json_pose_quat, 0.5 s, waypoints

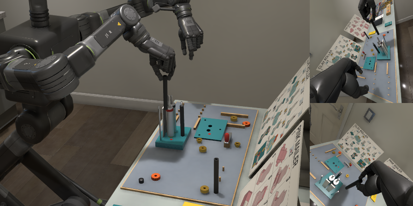R 488 -64 282, 3 1 -100, 98 20 4, 1, tips 15 36 124, 16 60 125, 7 45 63, -10 43 56, -22 42 51. L 482 242 245, 0 0 -100, -64 77 0, 24, tips 15 -19 124, 15 -74 126, 6 -43 74, -10 -40 66, -21 -39 60. Base. Camera 895 -1253 821, -31 84 -45, 94 32 -6
{"right": {"position": [0.488, -0.064, 0.282], "rotation": [0.010, 0.632, 0.775, 0.015], "gripper": 0.001, "thumb": [0.015, 0.036, 0.124], "index": [0.016, 0.060, 0.125], "middle": [0.007, 0.045, 0.063], "ring": [-0.010, 0.043, 0.056], "little": [-0.022, 0.042, 0.051]}, "left": {"position": [0.482, 0.242, 0.245], "rotation": [0.001, 0.339, -0.941, 0.001], "gripper": 0.024, "thumb": [0.015, -0.019, 0.124], "index": [0.015, -0.074, 0.126], "middle": [0.006, -0.043, 0.074], "ring": [-0.010, -0.040, 0.066], "little": [-0.021, -0.039, 0.060]}, "base": [0.000, 0.000, 0.000]}

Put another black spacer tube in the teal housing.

{"right": {"position": [0.457, -0.044, 0.288], "rotation": [0.009, 0.635, 0.772, 0.010], "gripper": 0.000, "thumb": [0.016, 0.045, 0.122], "index": [0.017, 0.052, 0.123]}, "left": {"gripper": 0.025, "middle": [0.006, -0.043, 0.073]}}
